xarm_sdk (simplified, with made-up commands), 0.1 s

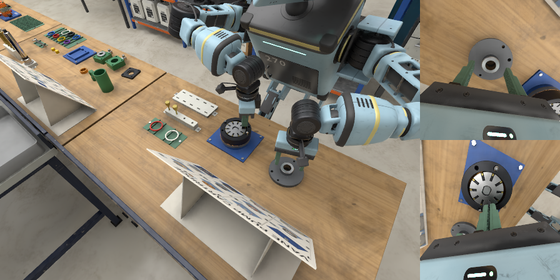R 451 25 919, 1 0 -100, -81 -59 0, 3. L 486 224 878, 1 0 -100, 33 -94 0, 66. Base. Camera 939 324 1522, -45 -44 -77, -64 77 -7
right.set_servo_cartesian([450.8, 24.8, 919.0, -179.9, -0.4, -53.7])
right.set_gripper_position(22)
left.set_servo_cartesian([486.4, 223.6, 877.8, 180.0, -0.7, 19.3])
left.set_gripper_position(509)
base.move(0.0, 0.0, 0.0)

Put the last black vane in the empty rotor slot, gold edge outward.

right.set_servo_cartesian([450.8, 24.8, 913.8, -179.9, -0.4, -53.6])
right.set_gripper_position(0)
left.set_servo_cartesian([486.4, 223.6, 877.7, 180.0, -0.7, 19.3])
base.move(0.2, -0.1, 0.0)
